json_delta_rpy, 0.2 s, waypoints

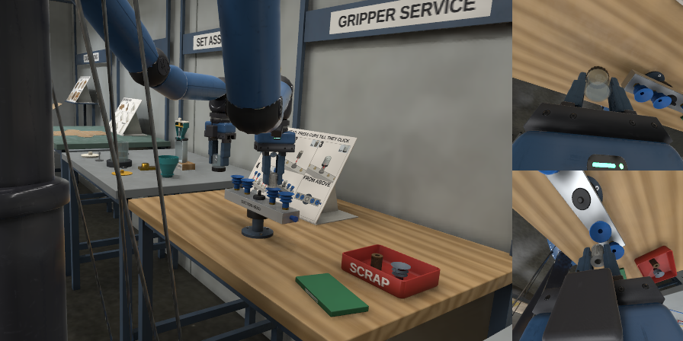R 528 -23 173, -1 -1 -100, 69 -72 0, 23. L 663 256 169, 0 0 -100, -15 -99 0, 42. Base. Camera -384 -557 387, 83 53 -18, 55 -84 5

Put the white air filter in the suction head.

{"right": {"position": {"x": 46.4, "y": 66.1, "z": -10.0}, "rotation": {"roll": 0.5, "pitch": -0.3, "yaw": 0.1}, "grip": 0.11}, "left": {"position": {"x": 0.7, "y": 0.6, "z": 0.3}, "grip": 0.32}}
